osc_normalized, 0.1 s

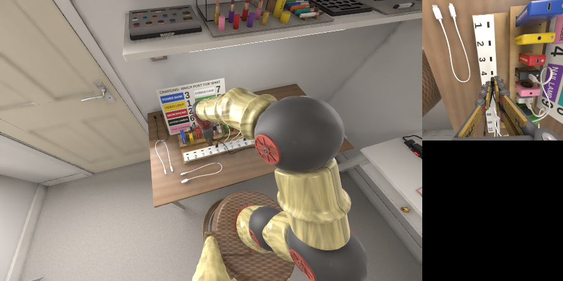R 449 200 115, 3 -12 -99, 97 25 -1, 7. Base. Camera 43 194 821, 51 0 -86, 1 -100 0

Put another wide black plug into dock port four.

[-0.003, 0.006, -0.011, 0.000, 0.000, 0.000, 1.00, 0.000, 0.000, 0.000]
